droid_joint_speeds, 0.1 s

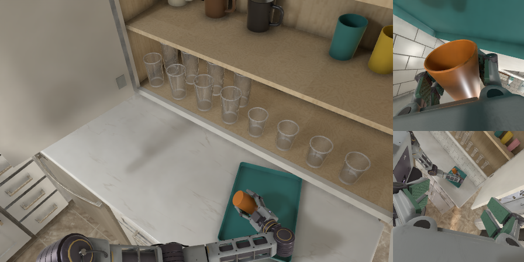R joints 29 104 27 107 -22 85 -40, 325 -290 746, 29 79 -55, 95 -19 23, 112. L joints 34 7 -3 56 117 107 -44, 594 521 96, -32 90 -31, -66 -44 -61, 68. Torso joints 512. Camera 363 -28 1212, 6 65 -76, 99 -14 -5

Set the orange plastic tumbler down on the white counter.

[-0.01, 0.01, 0.00, 0.00, 0.00, 0.00, -0.01, 0.00, -0.16, 0.18, 0.05, 0.51, 0.32, -0.06, 0.65, 0.54, -0.001]
